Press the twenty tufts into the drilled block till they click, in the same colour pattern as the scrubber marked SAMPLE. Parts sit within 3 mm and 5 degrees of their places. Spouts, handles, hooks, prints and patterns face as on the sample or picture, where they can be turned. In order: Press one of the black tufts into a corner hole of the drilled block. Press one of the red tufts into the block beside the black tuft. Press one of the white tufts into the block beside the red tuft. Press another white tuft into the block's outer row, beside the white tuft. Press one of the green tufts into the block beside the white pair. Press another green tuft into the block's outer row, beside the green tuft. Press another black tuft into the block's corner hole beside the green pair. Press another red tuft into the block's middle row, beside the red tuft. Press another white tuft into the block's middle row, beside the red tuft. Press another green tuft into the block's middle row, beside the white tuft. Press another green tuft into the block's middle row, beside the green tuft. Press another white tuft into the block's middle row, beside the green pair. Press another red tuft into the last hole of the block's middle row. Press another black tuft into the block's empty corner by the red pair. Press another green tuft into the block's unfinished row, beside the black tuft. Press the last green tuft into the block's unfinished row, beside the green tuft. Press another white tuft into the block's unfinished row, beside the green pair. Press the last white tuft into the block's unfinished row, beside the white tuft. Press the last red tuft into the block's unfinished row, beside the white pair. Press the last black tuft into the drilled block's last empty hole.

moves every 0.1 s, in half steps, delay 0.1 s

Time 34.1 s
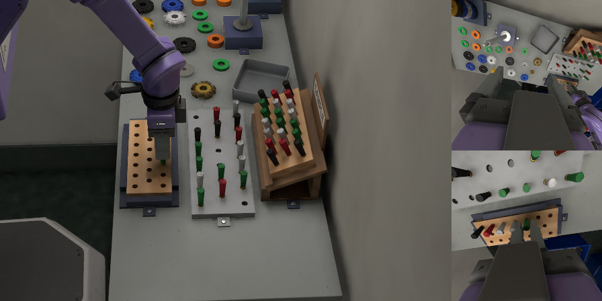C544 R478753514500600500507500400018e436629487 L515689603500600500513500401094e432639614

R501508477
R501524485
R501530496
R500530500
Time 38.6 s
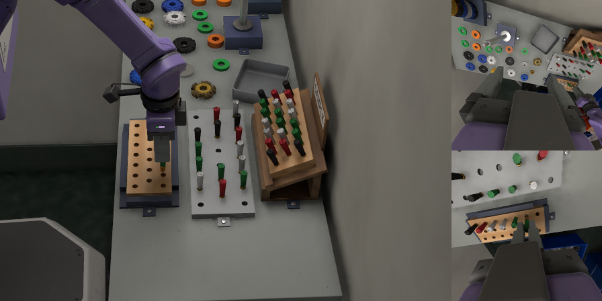C544 R478751507500600500507500400012e434628483 L515689603500600500513500401094e432639614

R500510502
R500520502
R502532501e525516509
R502538500e527518508
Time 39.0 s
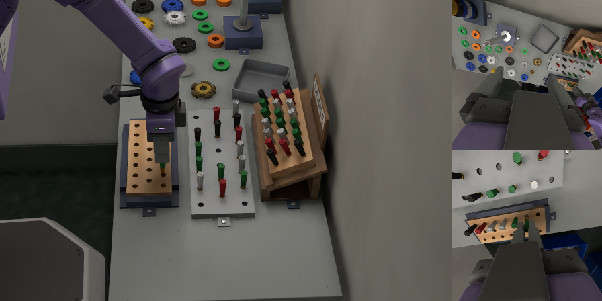C544 R478753507500600500507500400012e436630484 L515689603500600500513500401094e432639614

R500528500e520514506
Re509508504
hold
R500504500
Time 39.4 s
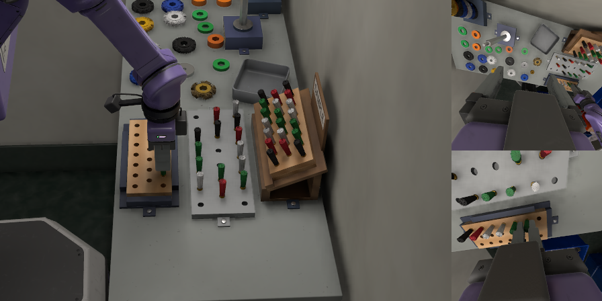C544 R479757507500600500507500400012e439631484 L515689603500600500513500401094e432639614

hold
R500504500500500500510
R500504500500500500506
hold
hold
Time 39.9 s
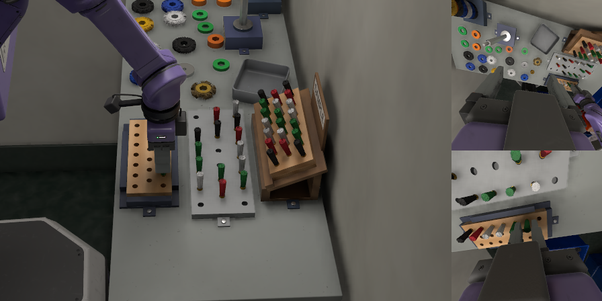C544 R479757507500600500507500400018e439632484 L515689603500600500513500401094e432639614

R498494500
R498474500
R500456498
R501460485
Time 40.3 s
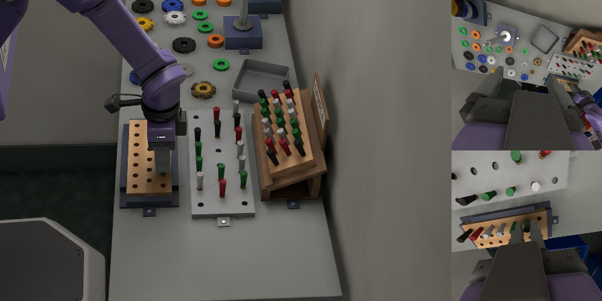C544 R478755507500600500507500400018e437630483 L515689603500600500513500401094e432639614

R502482475
R502508475
R503522485
R501530496
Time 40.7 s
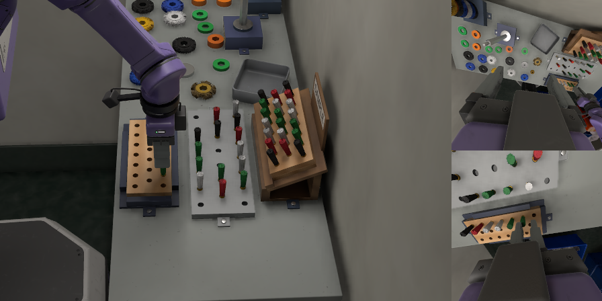C544 R479752504500600500507500400018e436630481 L515689603500600500513500401094e432639614

R500528500
R500528500
hold
hold
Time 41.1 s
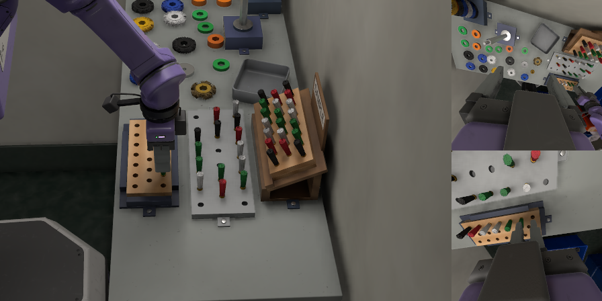C544 R479753504501600501507501400018e436630480 L514688603500600500513500401094e432639614

R506504499500500500500
hold
hold
hold
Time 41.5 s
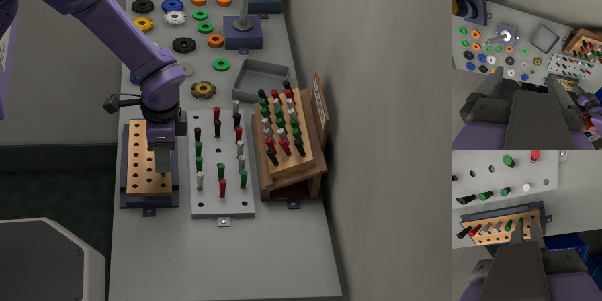C544 R479753504500600502507502400019e436630480 L515689603500600500513500401094e432640614

hold
R504498499498500500509
R507492504
R521488526
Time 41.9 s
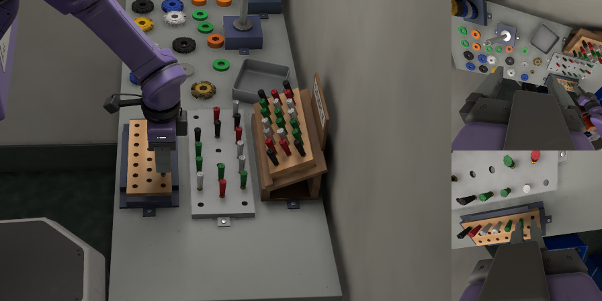C544 R479753504500600501507501400027e436630480 L515688603500600500513500401094e432639614

R537486553
R554490580498500499500
R568494595
R573498602
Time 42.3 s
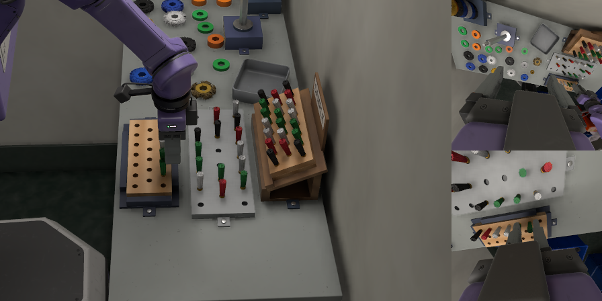C544 R486751513500600500507500400027e440632487 L515688603500600500513500401094e432639614

R574502604
R572506604500502500500
R569512601
R556522579
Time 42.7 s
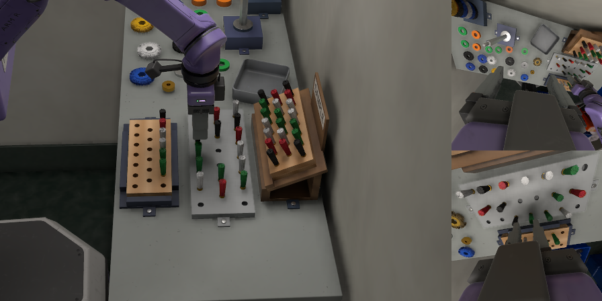C544 R499752530500600499506499400027e448641499 L515689603500600500513500401094e432639614

R537530553
R518540524
R506544507
R502534500
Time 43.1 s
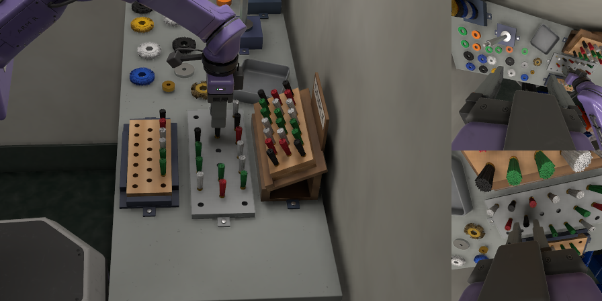C544 R505757539500600499506499400027e452648504 L515689603500600500513500401094e432639614

hold
hold
hold
hold
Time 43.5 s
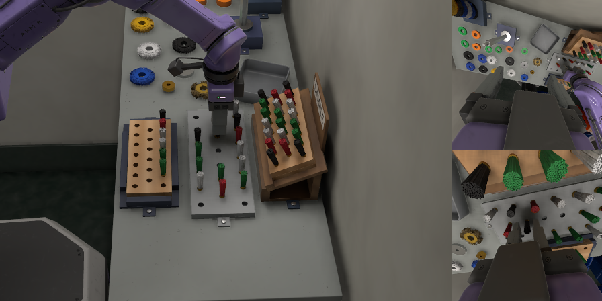C544 R505760539500600499506499400027e453649504 L515689603500600500513500401094e432639614

R500500498
hold
R500502498
R499502496
hold
R500500498
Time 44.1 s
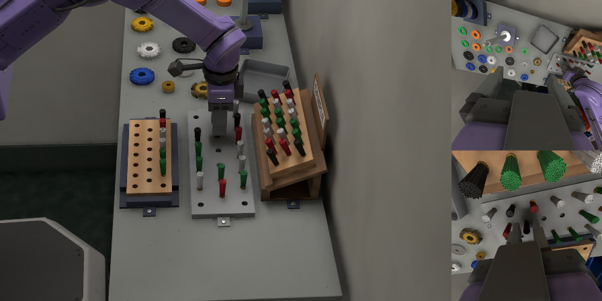C544 R505761539500600499506499400027e453649504 L515689603500600500513500401094e432639614

hold
hold
R500500500500500500473
hold
hold
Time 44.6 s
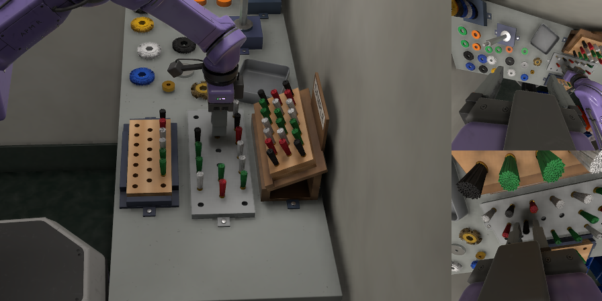C544 R505760539500600499506499400013e453649504 L515689603500600500513500401094e432639614

hold
R500488500
R498468500
R490446486
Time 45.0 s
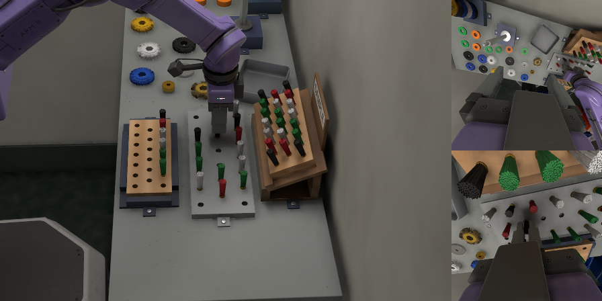C544 R505759539500600499506499400013e452648504 L515689603500600500513500401094e432639614

R474432461e468444458
R458432434e457432440
R444442413
R438462402 L500500498
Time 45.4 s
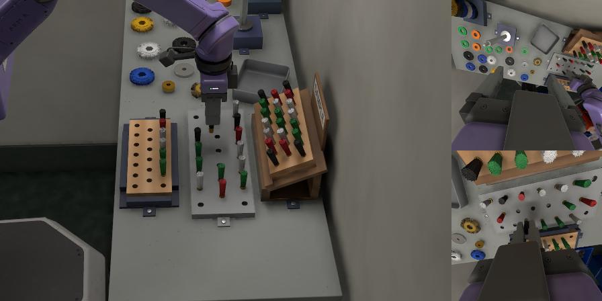C544 R499748530501600500506500400013e445638495 L515689603500600500513500401094e432639614

R434486396
R432508397
R434524396
R438532402
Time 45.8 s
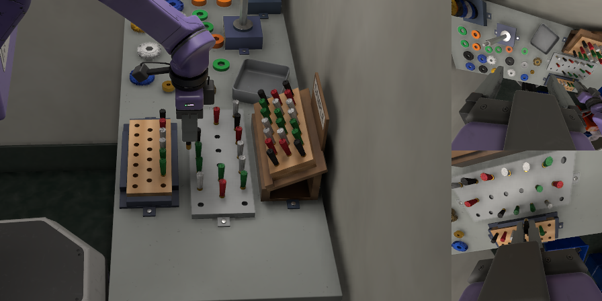C544 R488747512501600500506500400013e438631485 L515689603500600500513500401094e432639614

R441534409
R455528433
R474516461
R490506486
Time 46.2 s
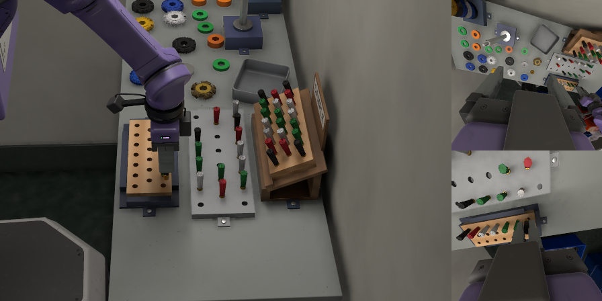C544 R480752499500600500506500400013e435629479 L515689603500600500513500401094e432639614

hold
hold
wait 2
R500508500
R500516502
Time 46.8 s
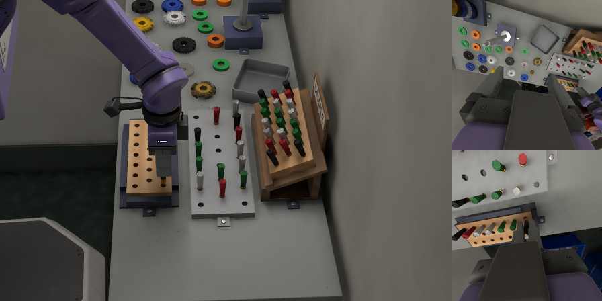C544 R480752499500600499506499400013e435629479 L515689603500600500513500401094e432639614

R500528502
R500534500
R500528500
hold
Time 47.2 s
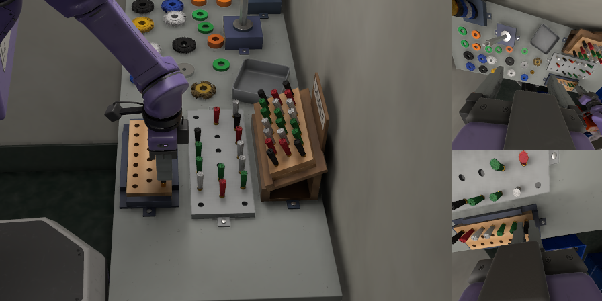C544 R480757499500600499506499400013e439631481 L515689603500600500513500401094e432639614

hold
R500504498
hold
R500504498500500500510
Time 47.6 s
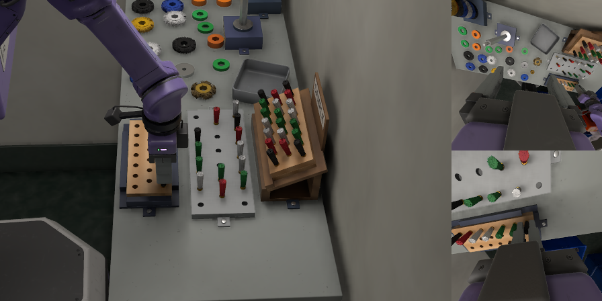C544 R480758500500600499506499400012e439632481 L515689603500600500513500401094e432639614

R500504498500500500506
hold
hold
R500494500
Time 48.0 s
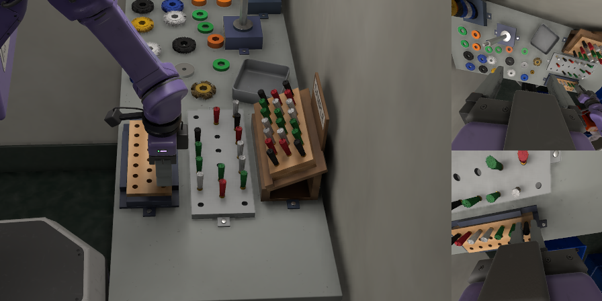C544 R480758499500600499506499400018e439632481 L515689603500600500513500401094e432639614

R500472500
R500452498
R499458488e468482471
R497480478e483494473
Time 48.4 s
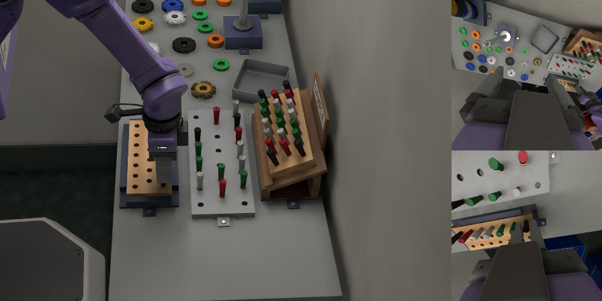C544 R480753499500600499506499400019e435629479 L515689603500600500513500401094e432639614

R499506478
R501522487
R501530496
R500528500
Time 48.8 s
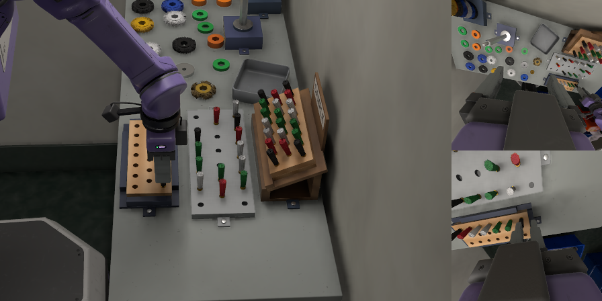C544 R480753496500600500506500400018e435630477 L515689603500600500513500401094e432639614

R500530500
hold
hold
hold
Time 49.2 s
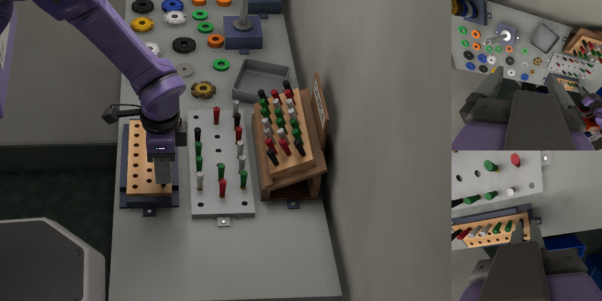C544 R480753496501600500506500400018e436630476 L514688603500600500513500401094e432639614

hold
R500512498
R501492504
R513480530
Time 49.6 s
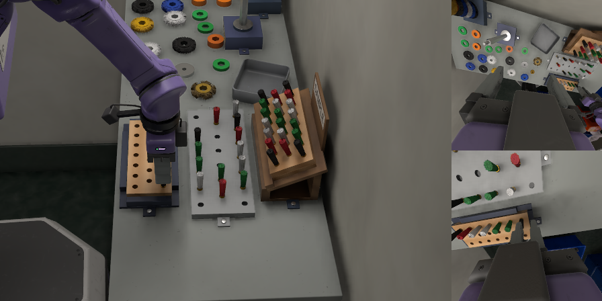C544 R480753496500600500506500400018e435630476 L515689603500600500513500401094e432639614

R529470563498500500509
R543470595
R550478614
R556490622
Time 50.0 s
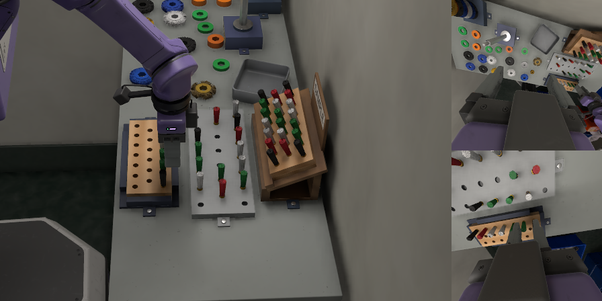C544 R486749509500600499506499400027e437630484 L515688603500600500513500401094e432639614

R559498626
R558506624
R556510624
R556516624
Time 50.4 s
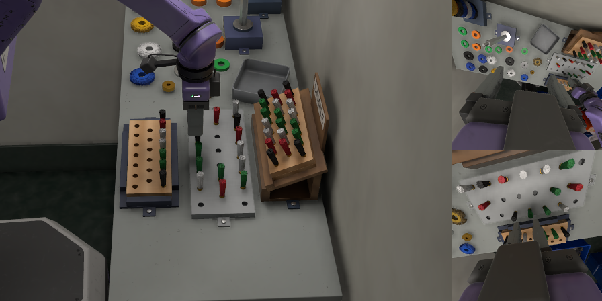C544 R496749531500600499506499400027e444637497 L515689603500600500513500401094e432639614

R555520619
R543530595
R529538561e529552536
R515546527
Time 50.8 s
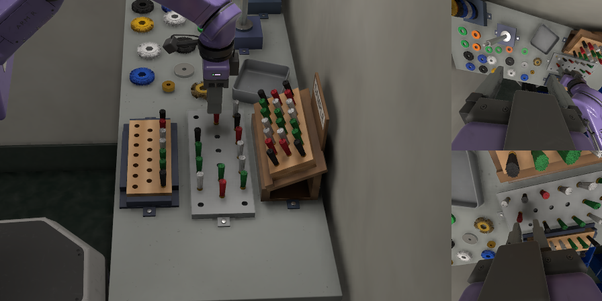C544 R503753548499600499506499400027e450648508 L515689603500600500513500401094e432639614

R506548509
R502538500
hold
hold
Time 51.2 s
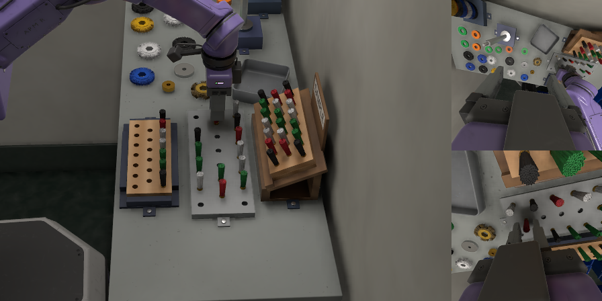C544 R504760549500600500506500400027e453652510 L515689603500600500513500401094e432639614

hold
hold
R500500500500500500473
R500500500
hold
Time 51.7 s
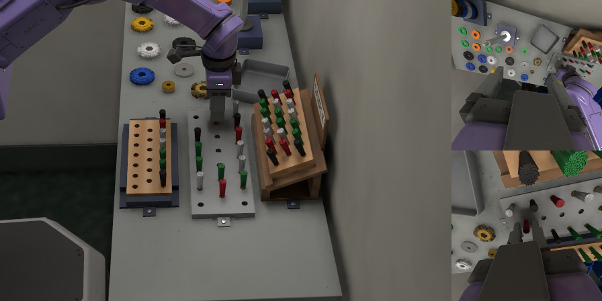C544 R504760549500600500506500400013e453652510 L515689603500600500513500401094e432639614

hold
R500496500
R500482500
R496462499
R473444490
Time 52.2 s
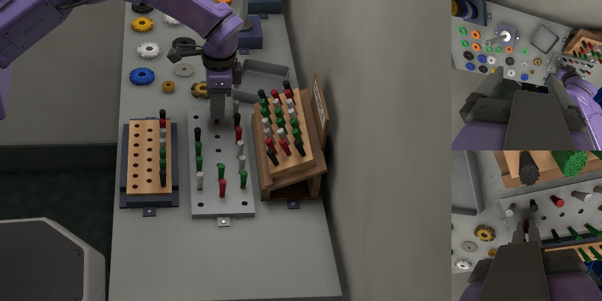C544 R504759549500600500506500400013e452650509 L515689603500600500513500401094e432639614

R442432483
R413428473
R396430467
R387444465
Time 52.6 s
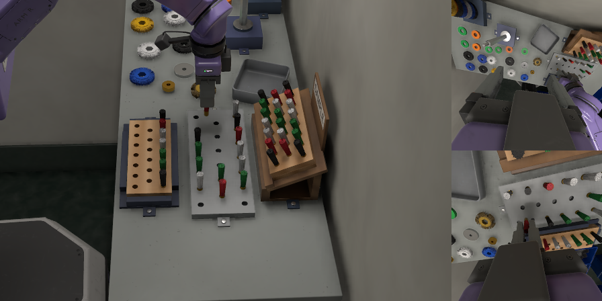C544 R494748546501600500506500400013e442637505 L515689603500600500513500401094e432639614

R386460463
R394488468
R409514470
R440550481
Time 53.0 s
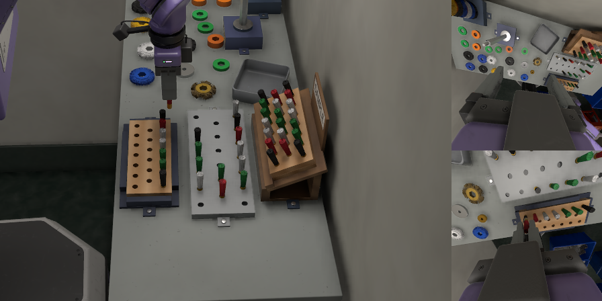C544 R476742541501600500506500400013e430627500 L515689603500600500513500401094e432639614

R471570490e524520521
R491560498e529524520
hold
hold
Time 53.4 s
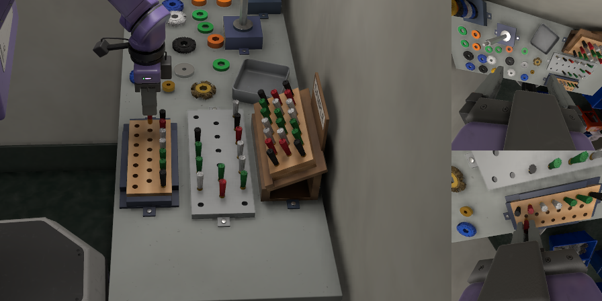C544 R470751539500600500506500400013e433630503 L515689603500600500513500401094e432639614

hold
hold
hold
hold
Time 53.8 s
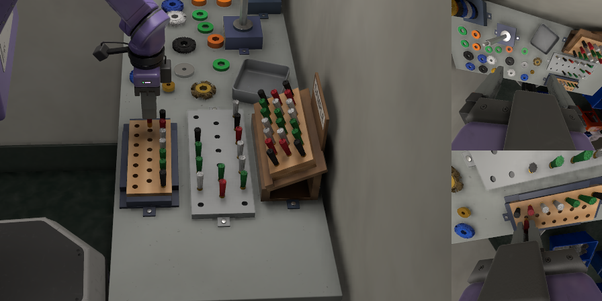C544 R470752539500600500506500400013e433630503 L515689603500600500513500401094e432639614

R502500501
R502500501
hold
hold
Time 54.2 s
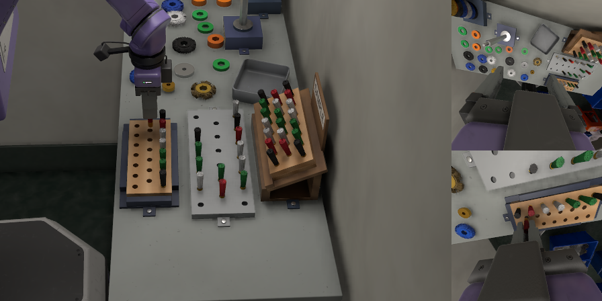C544 R470752539500600500506500400013e433630504 L515689603500600500513500401094e432639614

hold
R498508499
R498518499
R498530499
R500536498
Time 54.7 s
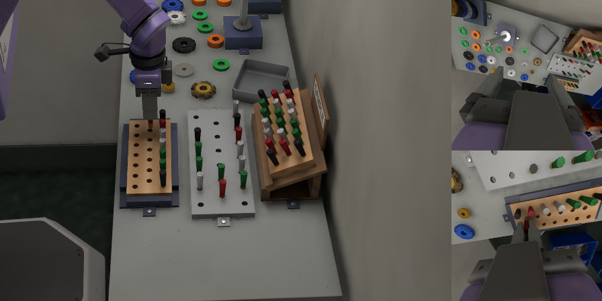C544 R470754539500600500506500400013e434632505 L515689603500600500513500401094e432639614

R500528500
hold
hold
hold
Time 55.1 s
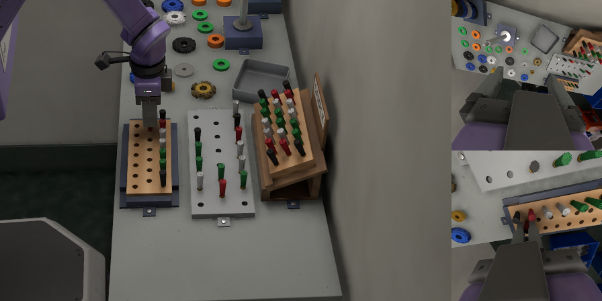C544 R470757539500600499506499400013e436633506 L515689603500600500513500401094e432639614

R501504498
R501504498500500500510
R501504498500500500506
R502498500
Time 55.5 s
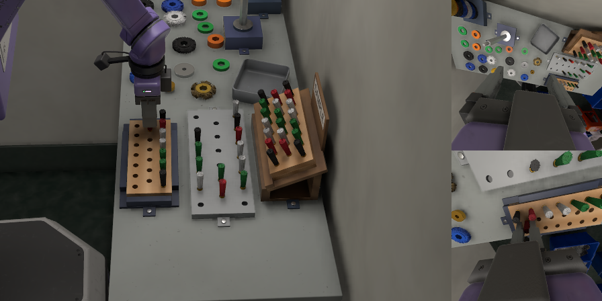C544 R470758539500600499506499400021e436633506 L515689603500600500513500401094e432639614

R500474500
R500452498
R499456488
R499480478
